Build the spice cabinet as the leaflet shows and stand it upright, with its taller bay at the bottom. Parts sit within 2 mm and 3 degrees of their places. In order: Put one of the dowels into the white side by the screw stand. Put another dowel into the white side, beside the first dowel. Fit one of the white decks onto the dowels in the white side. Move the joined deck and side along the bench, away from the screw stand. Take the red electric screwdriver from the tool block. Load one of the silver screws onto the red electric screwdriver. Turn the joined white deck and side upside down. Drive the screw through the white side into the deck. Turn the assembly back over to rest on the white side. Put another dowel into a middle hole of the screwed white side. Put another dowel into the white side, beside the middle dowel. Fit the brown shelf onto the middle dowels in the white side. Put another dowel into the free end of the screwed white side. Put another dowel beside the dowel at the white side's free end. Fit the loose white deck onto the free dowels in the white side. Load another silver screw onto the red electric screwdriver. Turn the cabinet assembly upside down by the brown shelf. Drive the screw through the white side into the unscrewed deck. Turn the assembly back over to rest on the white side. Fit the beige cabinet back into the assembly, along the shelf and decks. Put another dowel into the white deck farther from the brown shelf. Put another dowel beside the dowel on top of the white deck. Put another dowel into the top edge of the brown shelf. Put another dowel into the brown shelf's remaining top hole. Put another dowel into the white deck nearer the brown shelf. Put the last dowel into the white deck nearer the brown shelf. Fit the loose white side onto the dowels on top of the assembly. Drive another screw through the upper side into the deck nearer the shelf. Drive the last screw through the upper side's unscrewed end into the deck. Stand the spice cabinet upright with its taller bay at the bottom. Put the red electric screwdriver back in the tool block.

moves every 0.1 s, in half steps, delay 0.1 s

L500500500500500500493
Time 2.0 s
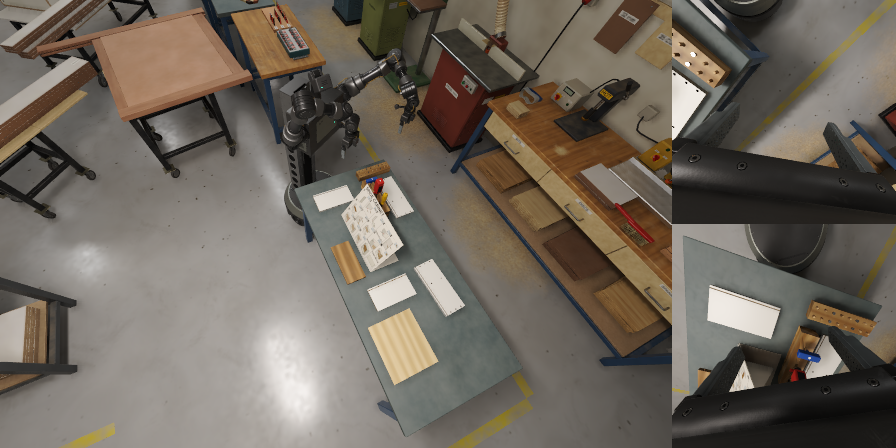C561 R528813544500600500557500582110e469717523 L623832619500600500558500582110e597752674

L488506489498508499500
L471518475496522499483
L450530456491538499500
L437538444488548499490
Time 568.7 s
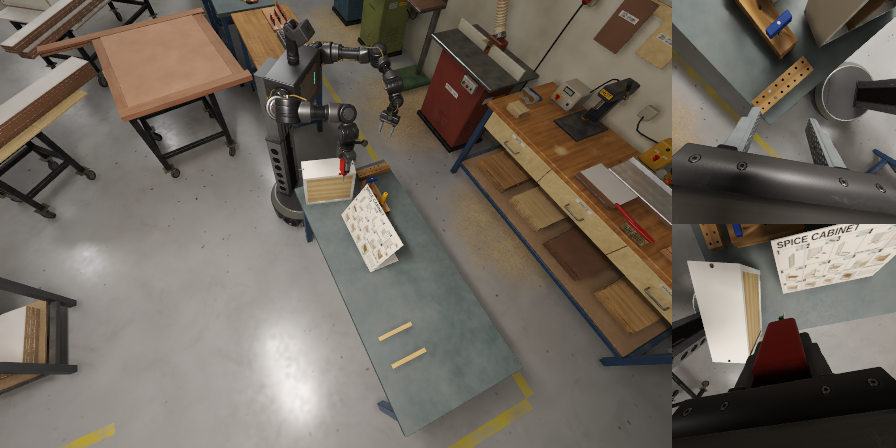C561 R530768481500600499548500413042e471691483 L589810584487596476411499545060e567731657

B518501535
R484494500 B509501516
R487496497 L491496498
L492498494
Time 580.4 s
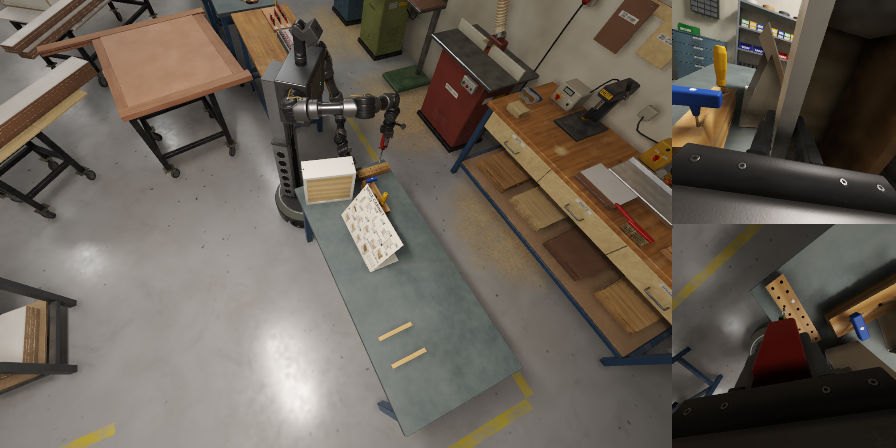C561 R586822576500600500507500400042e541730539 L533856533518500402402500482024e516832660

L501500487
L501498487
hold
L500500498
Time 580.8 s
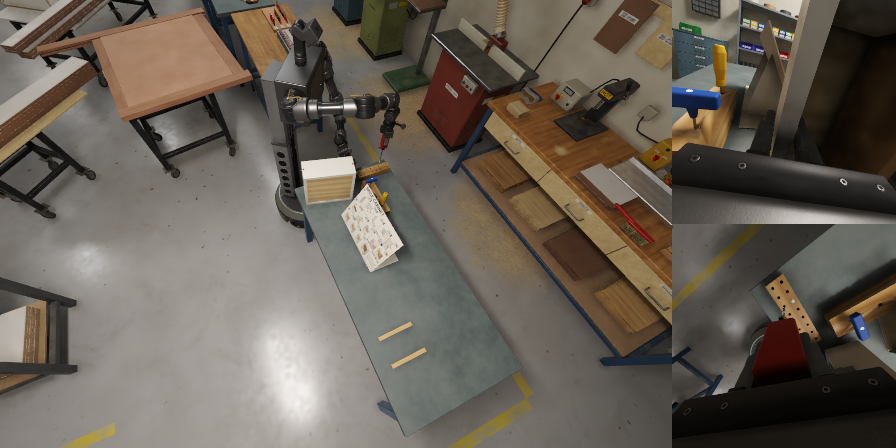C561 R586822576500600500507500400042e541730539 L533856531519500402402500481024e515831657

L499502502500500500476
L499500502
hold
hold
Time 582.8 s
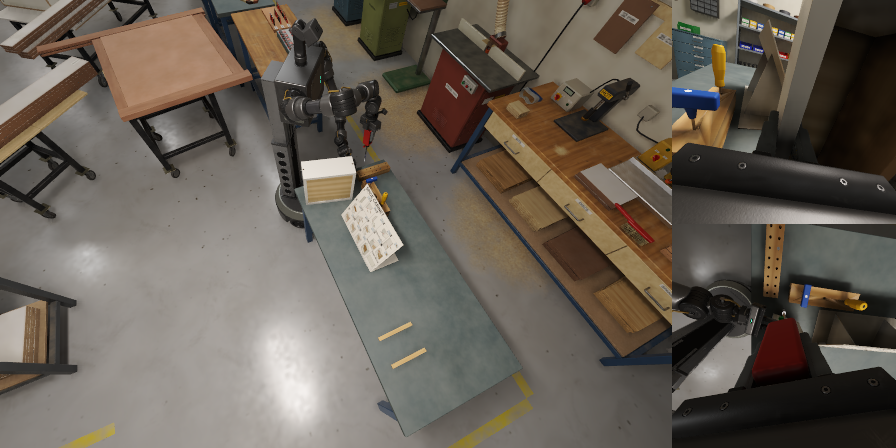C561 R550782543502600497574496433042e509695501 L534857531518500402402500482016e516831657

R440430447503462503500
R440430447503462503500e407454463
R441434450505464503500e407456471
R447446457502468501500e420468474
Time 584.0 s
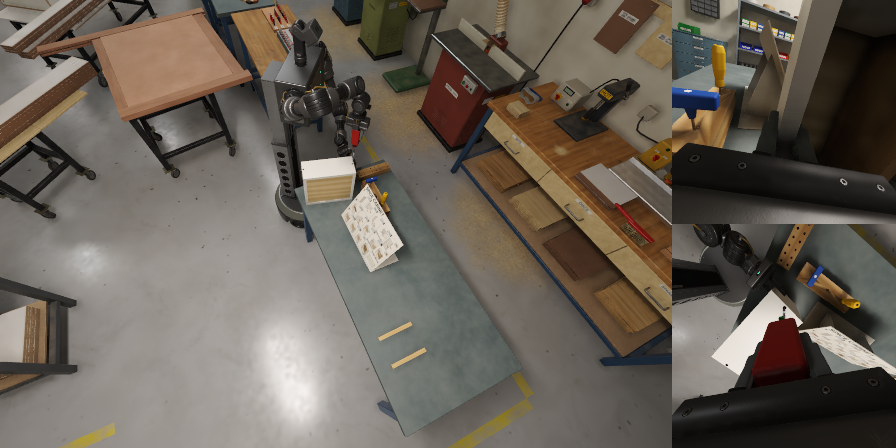C561 R534769528500600500593500464042e487687489 L533857531518500402402500482016e516831657

hold
R500498502
hold
hold
R498498500
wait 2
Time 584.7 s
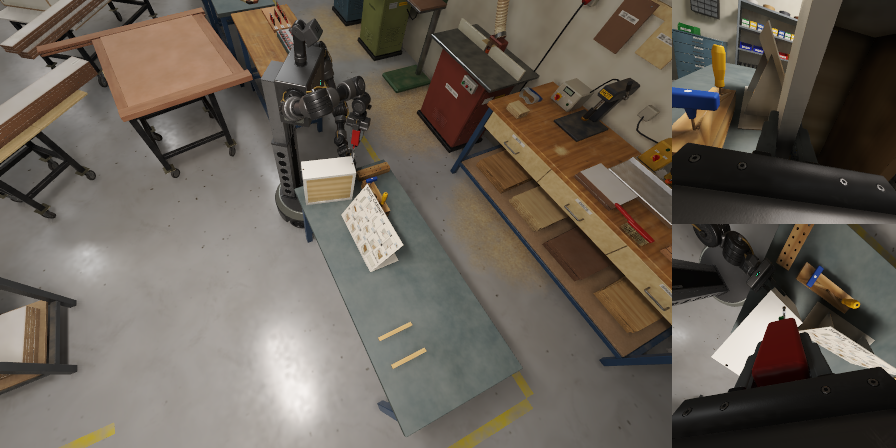C561 R534769528500600500593500464042e487687489 L533857531518500402402500482016e515831657

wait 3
R498498500
R496502501
R496506501
R498510500
R500510500
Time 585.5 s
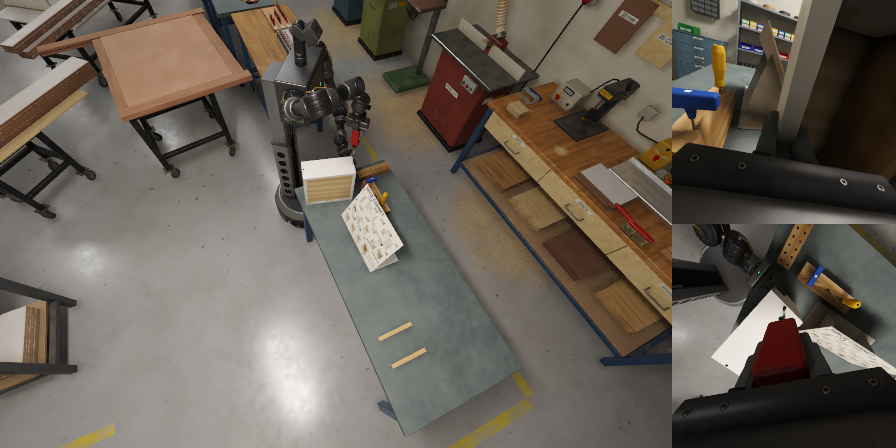C561 R534770528500600500593500464042e487688488 L533857531518500402402500482016e515831657

R500510500
R498510500
R498510500
R499510502
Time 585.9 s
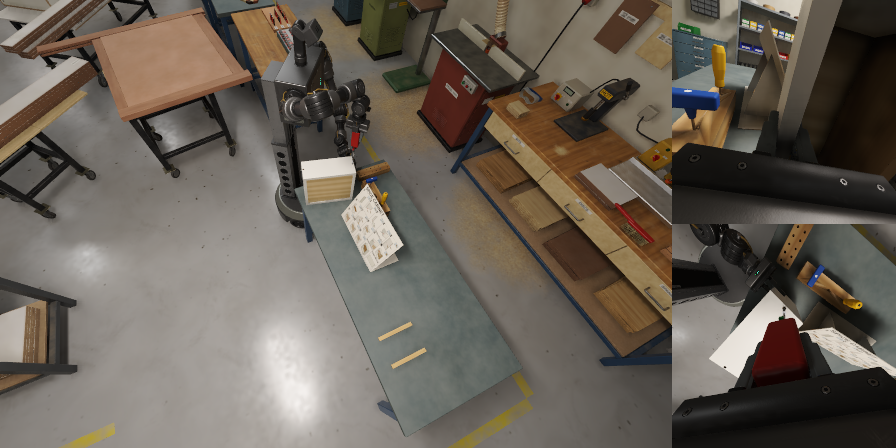C561 R534773528500600500593500464042e488689487 L533857531518500402402500482016e515831657

R499510502
R499510502
R498508500
R500508500
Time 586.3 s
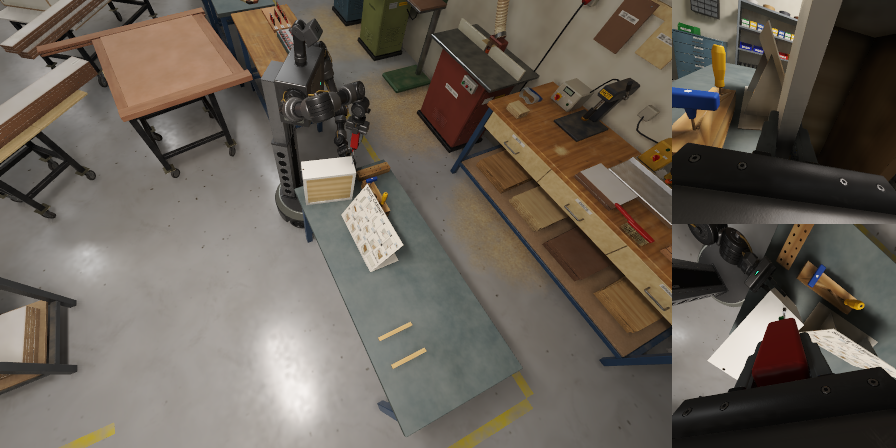C561 R534775528500600500593500464042e489691487 L533857531518500402402500482016e515831657

R500510500
R498510500
R498510500
R498498500 L500500500500500500500
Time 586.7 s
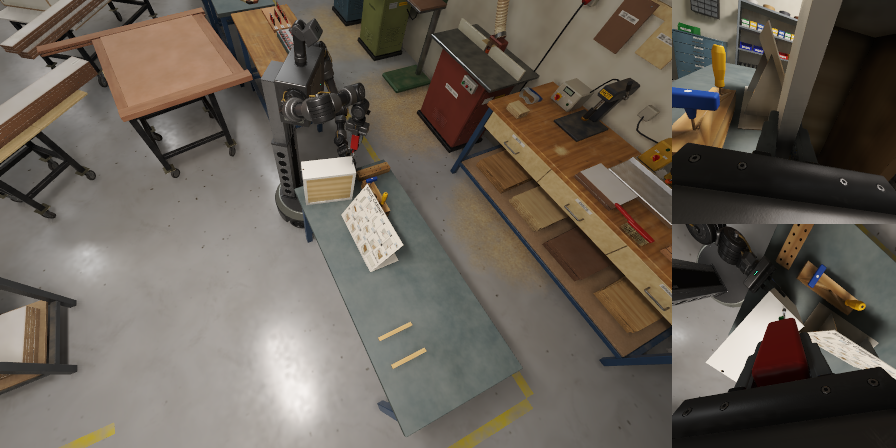C561 R534777528500600500593500464042e490691487 L533857531518500402402500482016e515831657

hold
hold
hold
hold
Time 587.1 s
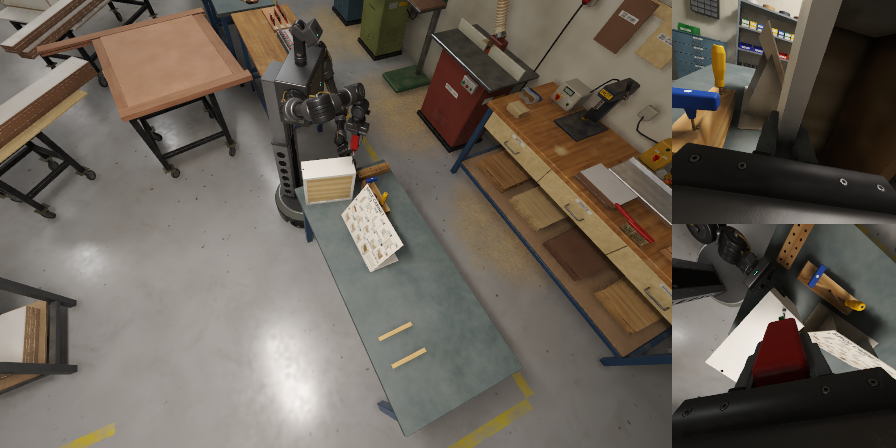C561 R534777528500600500594500465042e490692487 L533857531518500402402500482016e516831657

hold
R498500500
R498504500500502500500
R498508500
R498510500
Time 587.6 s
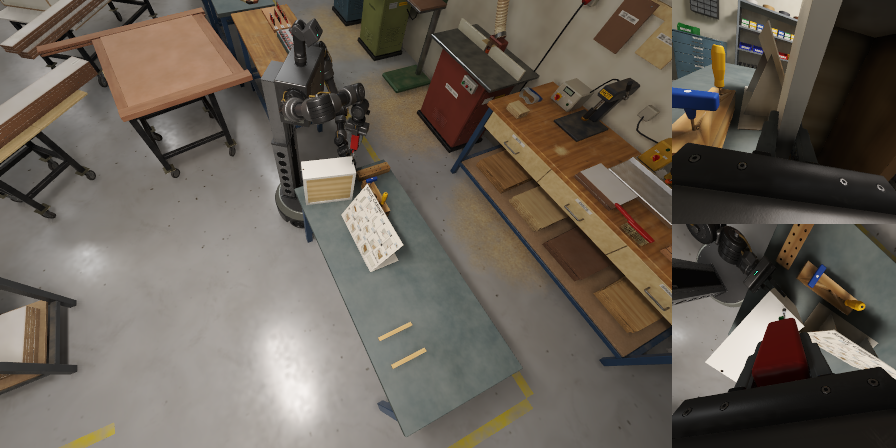C561 R534777528500600500593500464042e490692486 L533857531518500402402500482016e516831657

R500512500
hold
hold
hold
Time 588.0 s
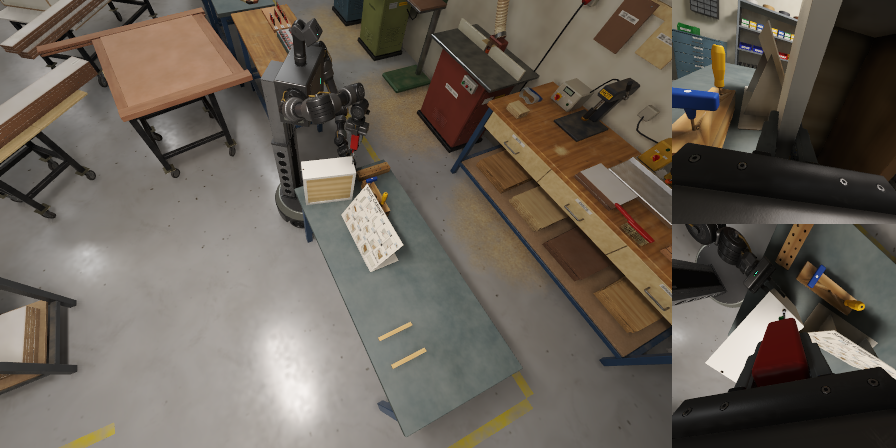C561 R534777528500600500593500464042e490692487 L533857531518500402402500482016e516831657

R500512500
R498512500
hold
hold
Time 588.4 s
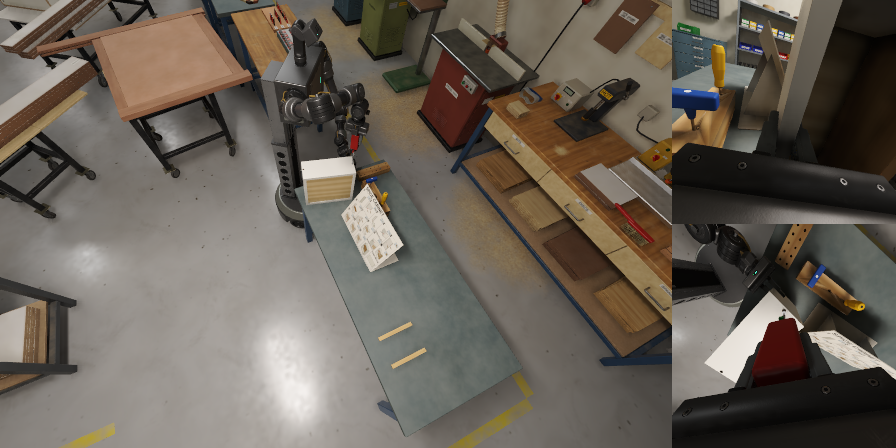C561 R534777528501600500593499464042e490692487 L533857531518500402402500482016e516831657

R500512500
hold
hold
hold
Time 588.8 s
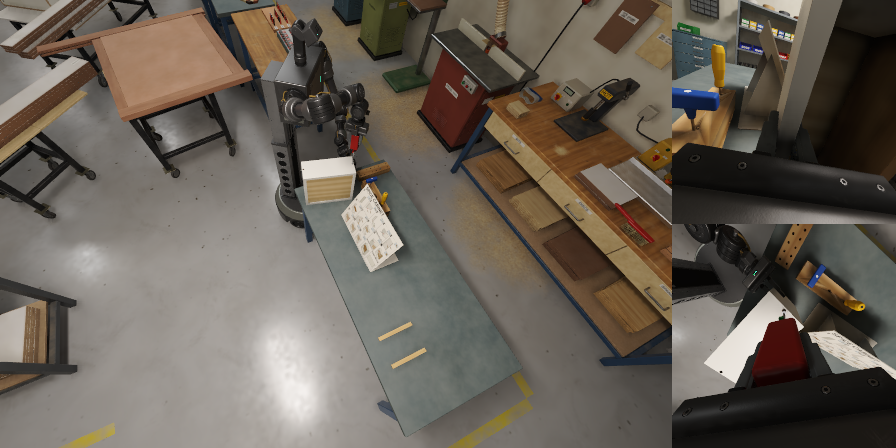C561 R534778528500600500594499465042e490692487 L533857531518500402402500482016e516831657

R498512500
hold
hold
R500512498
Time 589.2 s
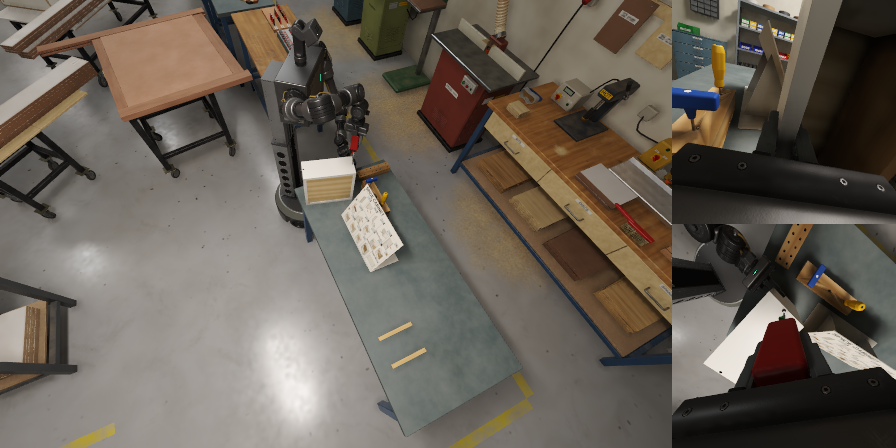C561 R534778528501600499594499465042e490692487 L533857531518500402402500482016e516831657

hold
hold
R498512500
hold
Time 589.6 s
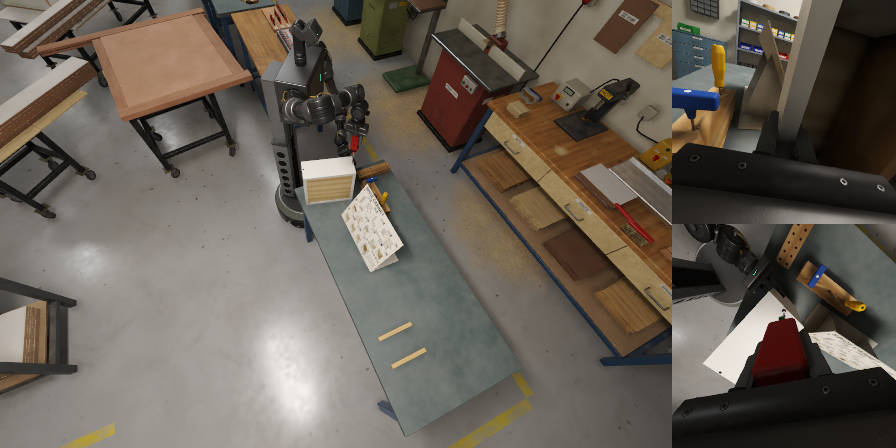C561 R534779528500600500594500465042e491693486 L533857531518500402402500482016e516831657

hold
R500512500
hold
hold
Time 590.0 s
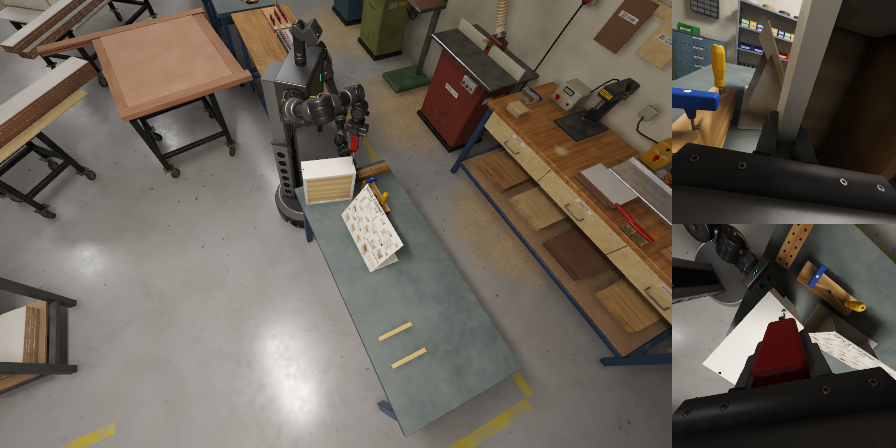C561 R534779528500600500594500465042e491693486 L533857531518500402402500482016e516831657

R498512500
hold
hold
R500512500
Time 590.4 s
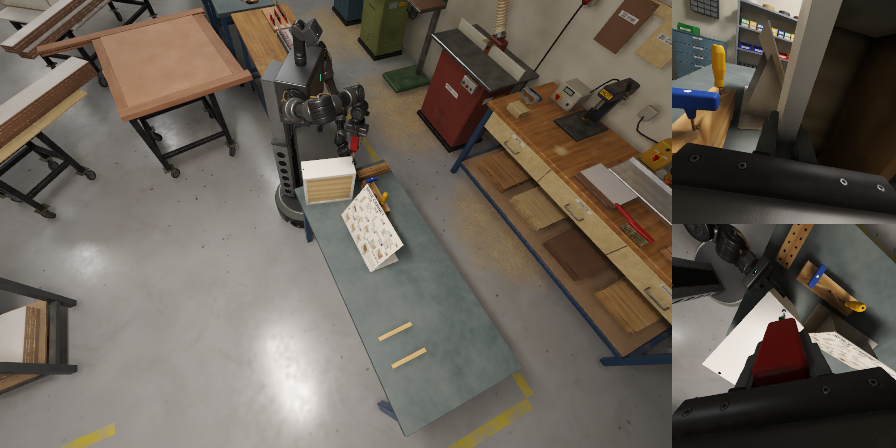C561 R534780528501600500594499465042e491693486 L533857531518500402402500482016e516831657

hold
R500512500
hold
R498512500
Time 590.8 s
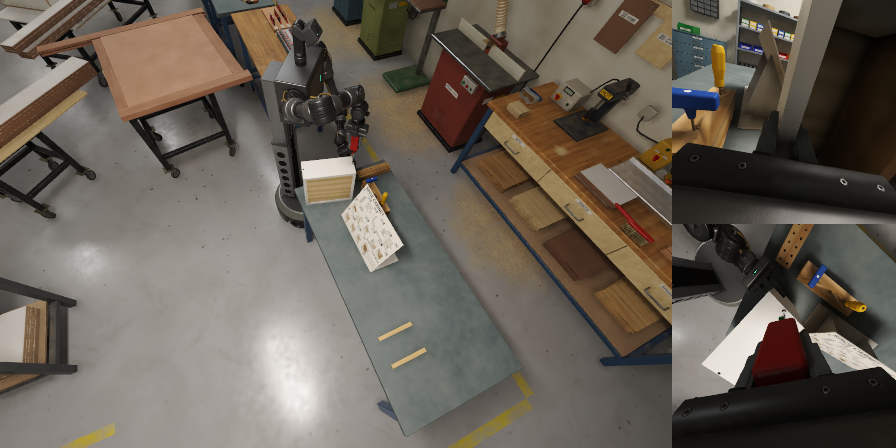C561 R534780528500600500594500466042e491693486 L533857531518500402402500482016e516831657

hold
hold
R500512500
hold
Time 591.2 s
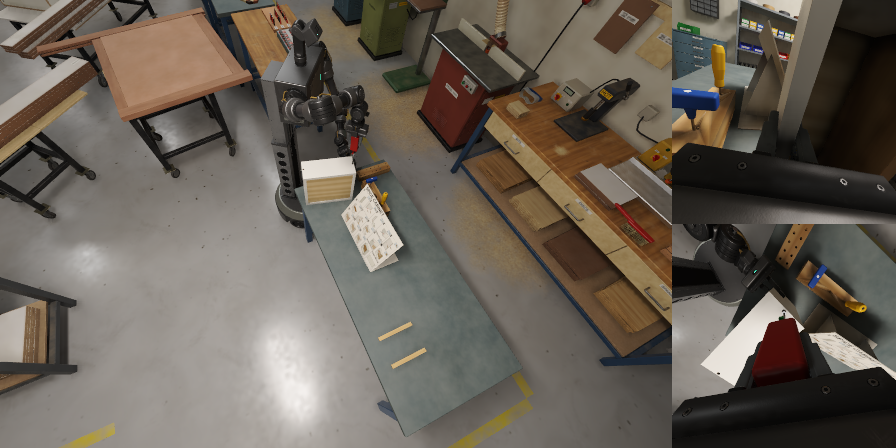C561 R534780528501600500594499466042e491693486 L533857531518500402402500482016e516831657

R500512500
hold
hold
R498512499
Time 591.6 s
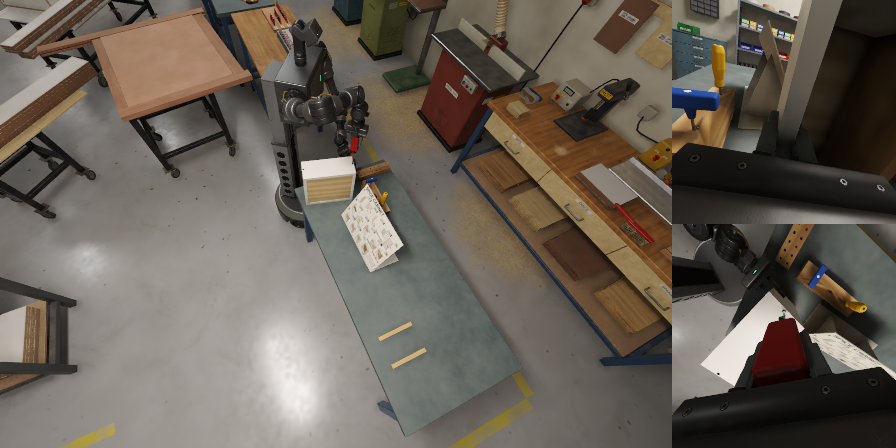C561 R534781528500600500594499466042e492694486 L533857531518500402402500482016e516831657

hold
R498512500
hold
R500512500
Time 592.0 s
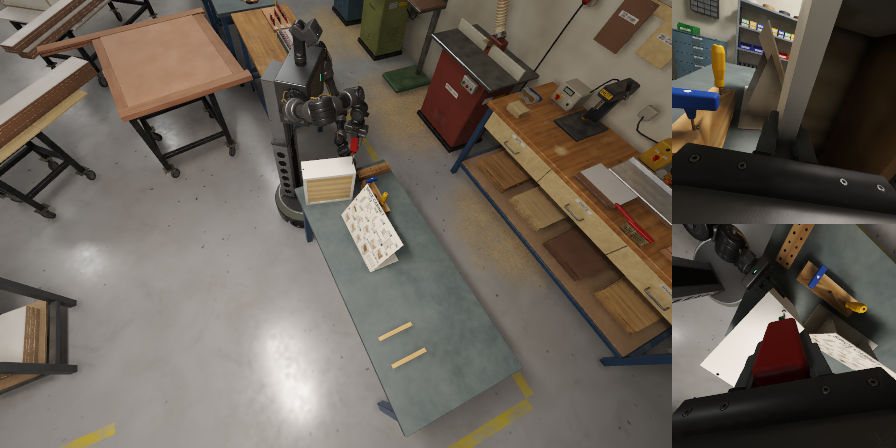C561 R534781528501600500594499466042e492694486 L533857531518500402402500482016e516831657

hold
hold
hold
R498512500
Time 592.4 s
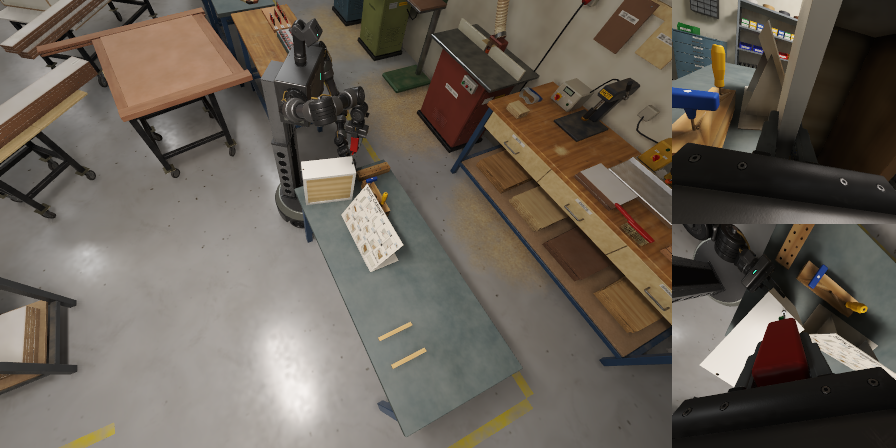C561 R534781528501600500594499466042e492694486 L533857531518500402402500482016e516831657

hold
hold
R500512500
hold
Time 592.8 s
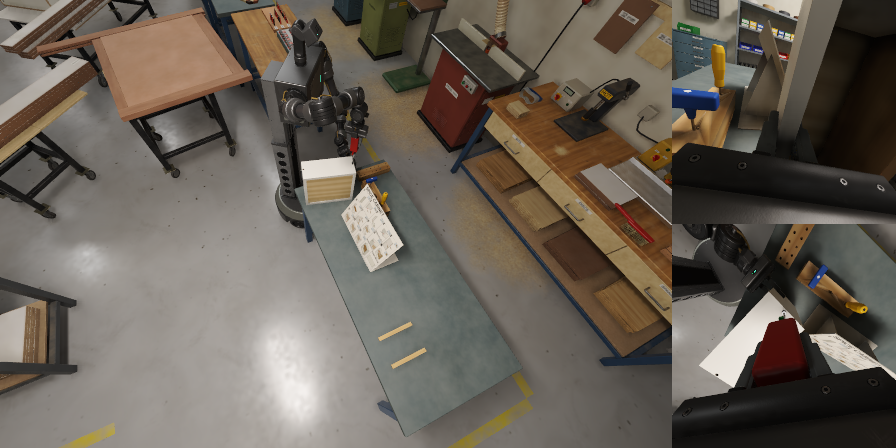C561 R534782528501600500594499466042e492694486 L533857531518500402402500482016e516831657

hold
R500512500
hold
R498512500
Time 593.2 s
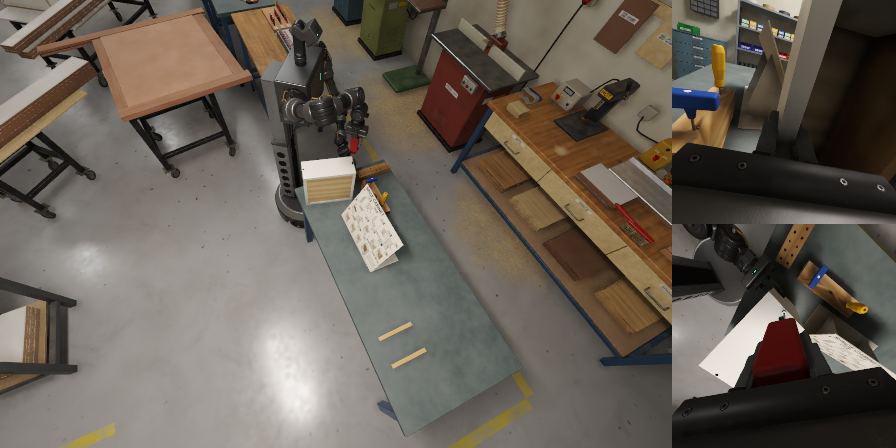C561 R534782528500600500594499467042e492694486 L533857531518500402402500482016e516831657

hold
hold
hold
hold
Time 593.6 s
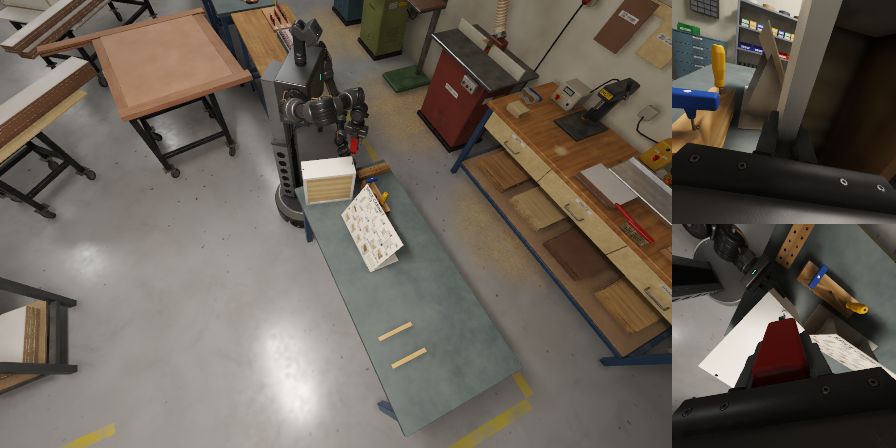C561 R534783528501600500594499467042e492695486 L533857531518500402402500482016e516831657

hold
hold
hold
hold
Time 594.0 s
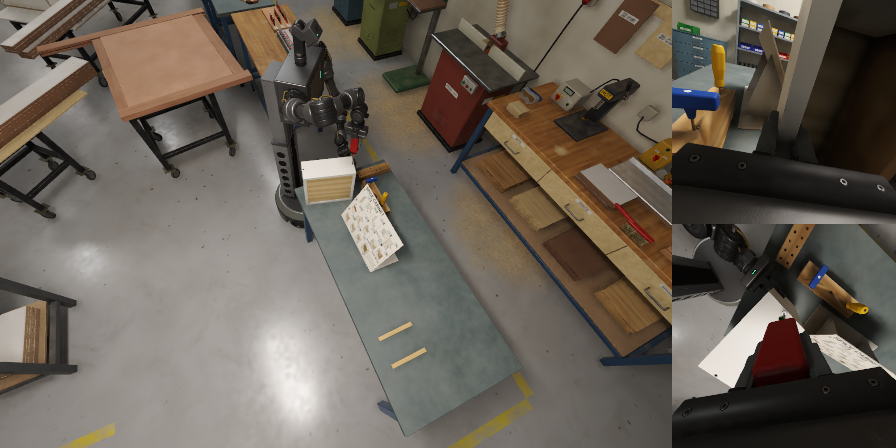C561 R534783528501600500594499467042e492695486 L533857531518500402402500482016e516831657

hold
R500508500
R500510500
R500512500
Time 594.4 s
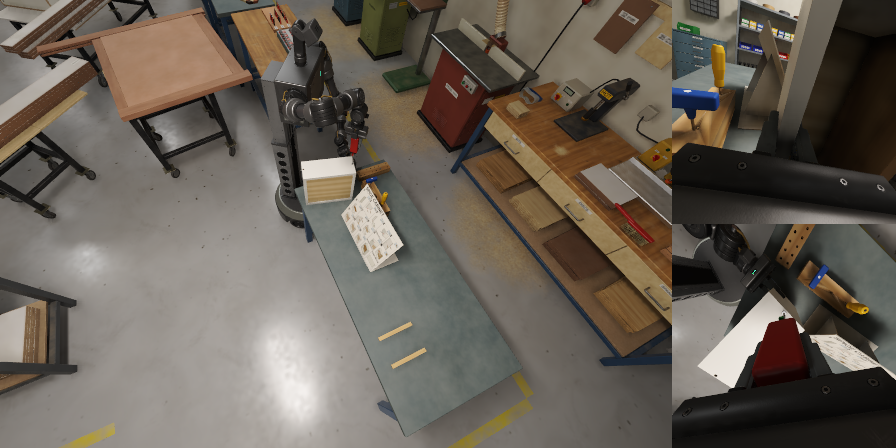C561 R534783528500600500594499467042e493695486 L533857531518500402402500482016e516831657

hold
R498512500
hold
R500512498
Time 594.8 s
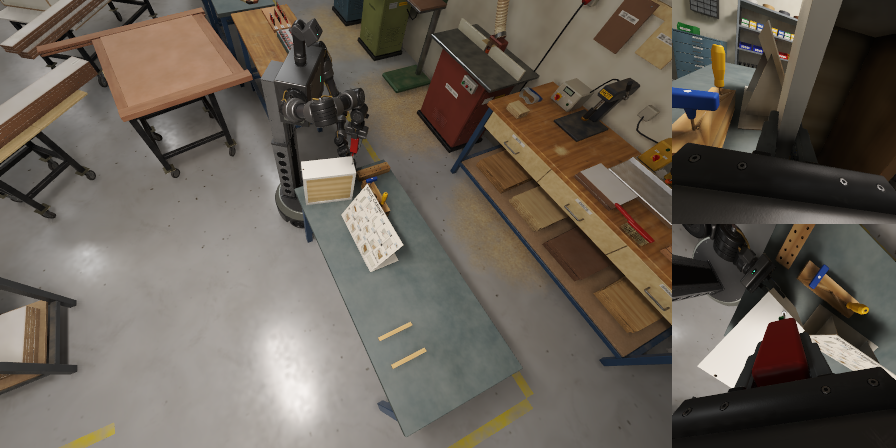C561 R534783529501600499594499467042e493695486 L533857531518500402402500482016e516831657

R500512498
hold
R498512500
hold
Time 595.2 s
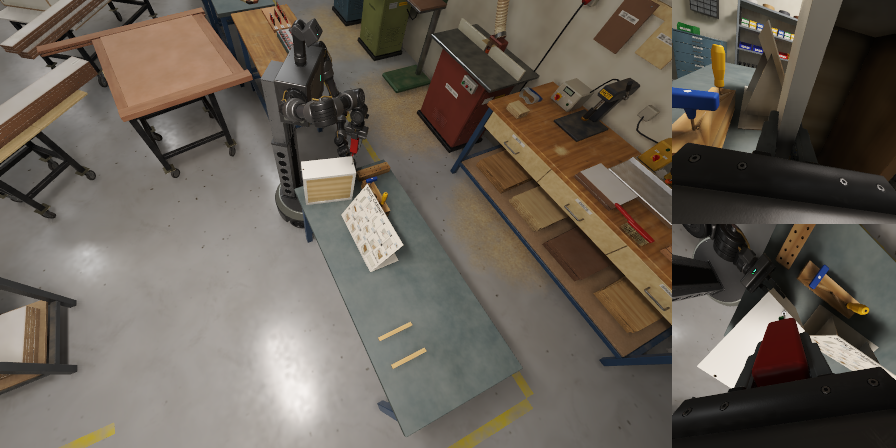C561 R534784528501600500594499467042e493695485 L533857531518500402402500482016e516831657

R500512500
R500512500
hold
hold
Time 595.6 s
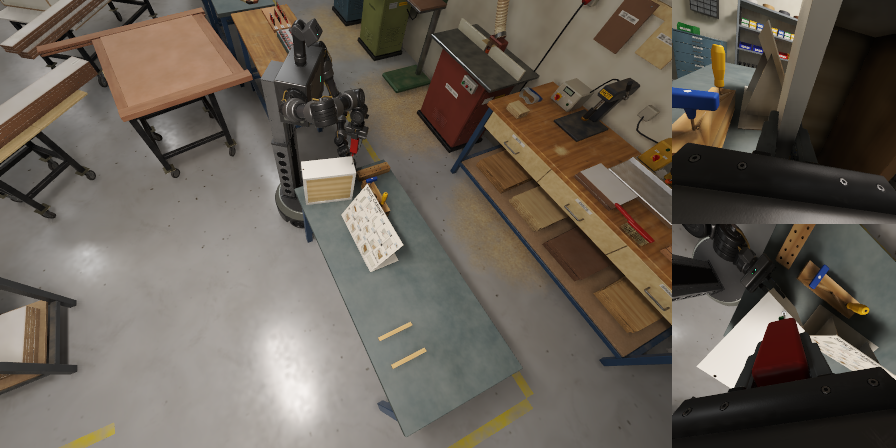C561 R534784528500600500594499467042e493695486 L533857531518500402402500482016e516831657

hold
hold
hold
R498510500
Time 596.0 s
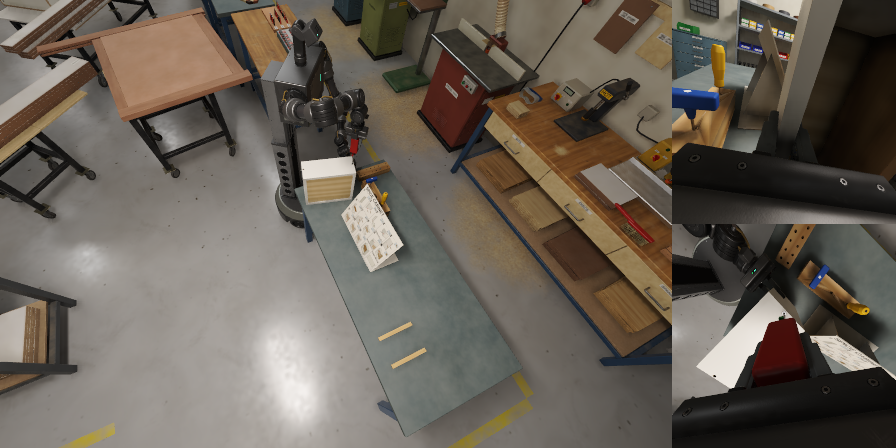C561 R534784528500600500595499467042e493696486 L533857531518500402402500482016e516831657

R498512500
hold
R500512498
hold
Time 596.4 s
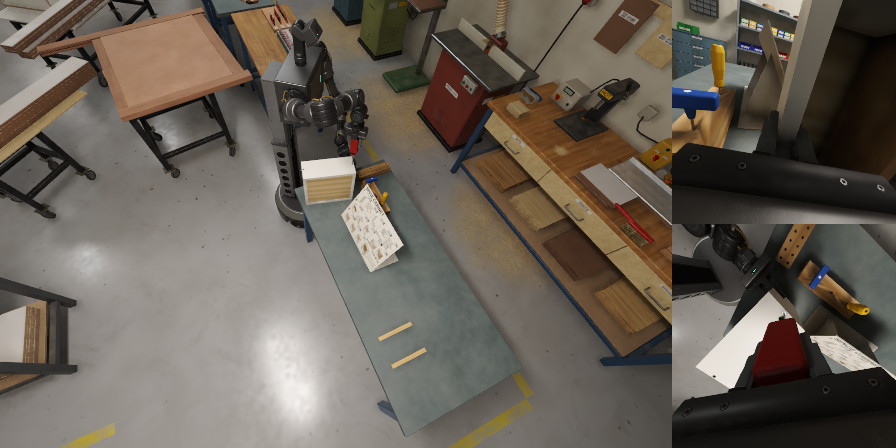C561 R534785529501600499595499467042e493696486 L533857531518500402402500482016e516831657

hold
R500512500
hold
hold
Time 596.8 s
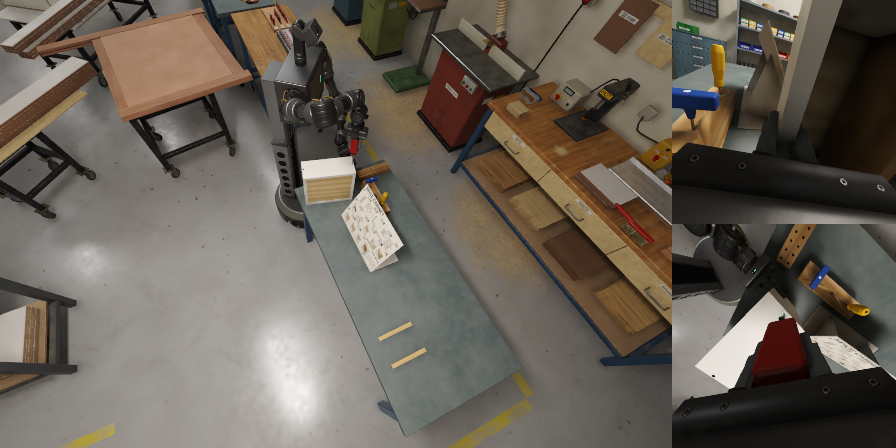C561 R534785528500600500595499468042e493696486 L533857531518500402402500482016e516831657

hold
hold
R498514499
hold
hold
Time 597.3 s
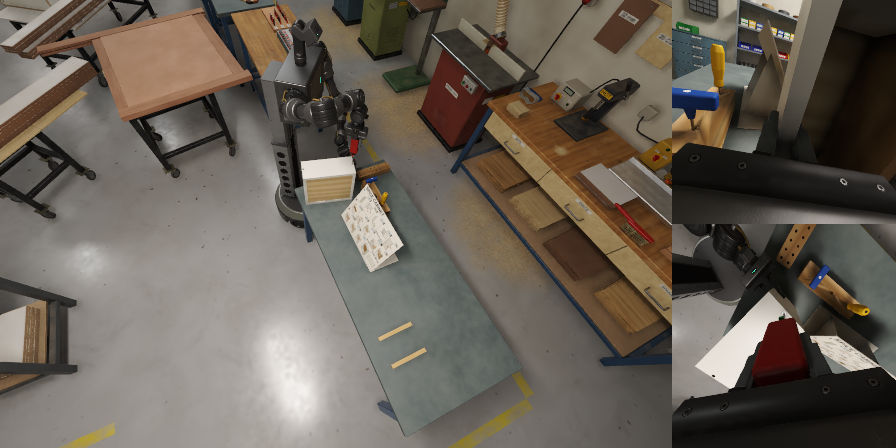C561 R534785528501600500595499468042e493696485 L533857531518500402402500482016e516831657

hold
L502500500500500500500
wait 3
R500508500 L502500500500500500524
R500500500 L499500504
R500486500 L493500532500498500500
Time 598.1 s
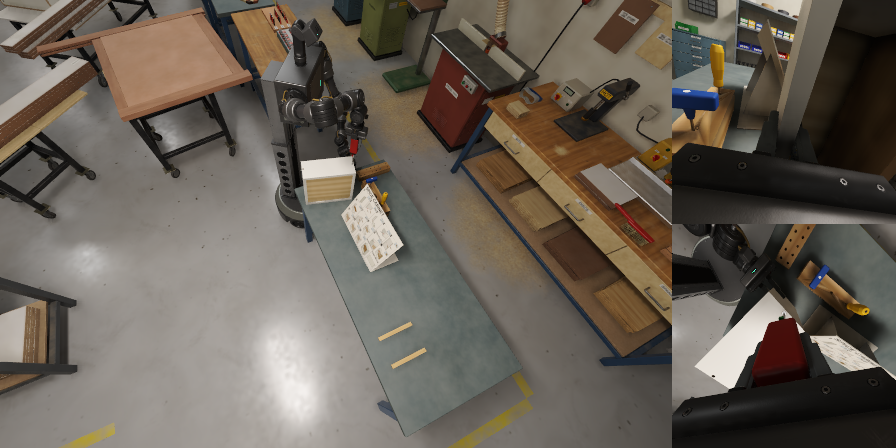C561 R534785528501600500595499467042e493696485 L533857531517500401401500483021e516831658

R500472500 L487500567
R500450502 L483500592
R502448508500502498500 L481498599498500500500
R521478520498512500500 L484498596495500505500
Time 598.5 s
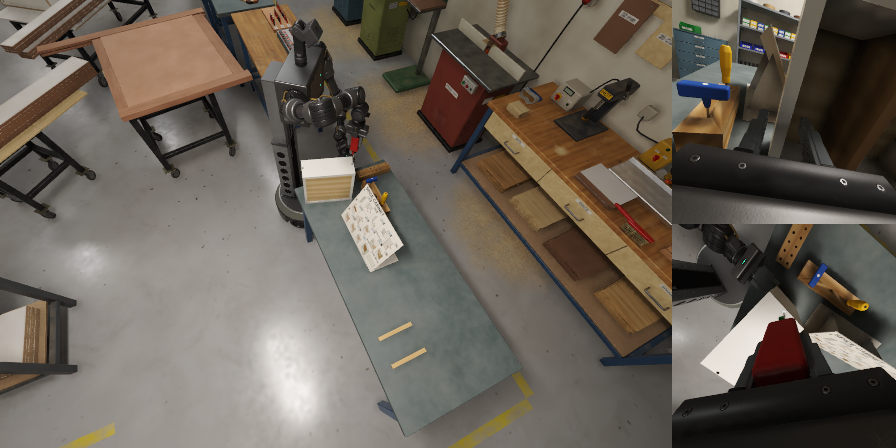C561 R534777528500600501593500463042e490693486 L531857546518500402402500482040e517833674

R544520530498526500500 L491498582491500514500
R566556542500538500500 L504500559483500531500
R576572550500544500500 L517498535476500545500
R577580556500546500500e596544555 L520498524472500554500
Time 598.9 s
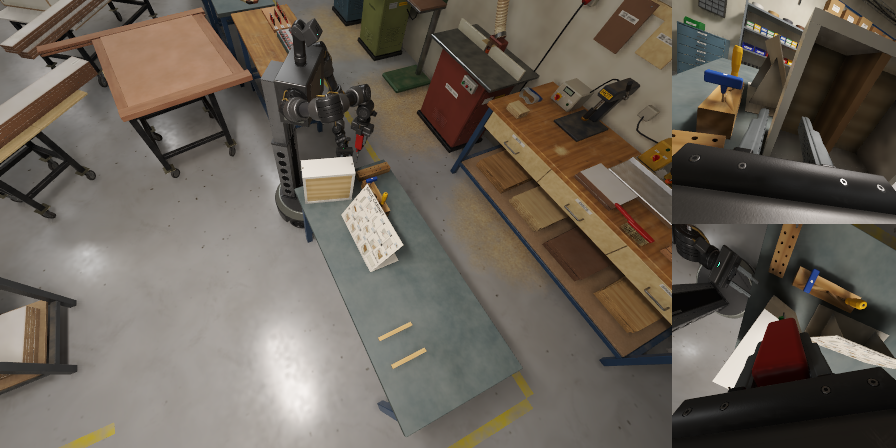C561 R545786536499600500582501443042e504697493 L531856559519494402404480483040e513835685

R575580556500546500500e590548559 L520496522472500556500
R575580556500546500500e584554560 L518496522472500556500
R575582554500546500500 L520494522472500556500
R577582554500546498500 L522496522470500556500
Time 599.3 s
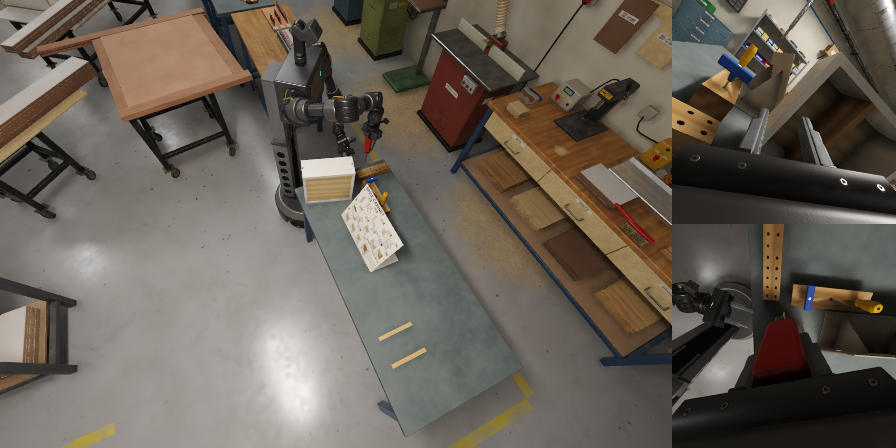C561 R560802547499600500561501421042e521707506 L535855563523483404419442490040e507837687

R577582554500546498500 L524498523470500556500
R577582554500548498500 L522496522472500556500
R575580554500548500500 L522496523472500554500
R575578554500546500500 L522496523472500554500
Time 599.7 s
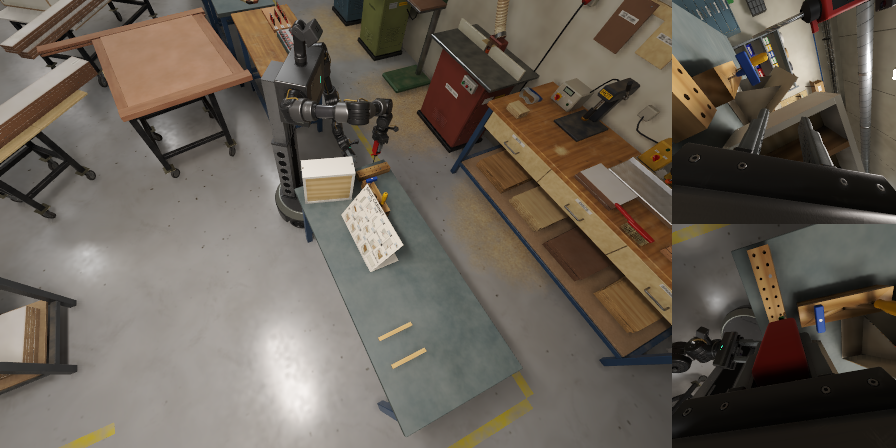C561 R575818557499600501532501405042e534722519 L539855568531475408446416505040e500839686

R572576551500542498500 L522500523472500556500
R557568540500534498500 L524498523472500556500
R540560528500524498500 L522498523472498556500
R520550514500514498500 L522498522472498556500
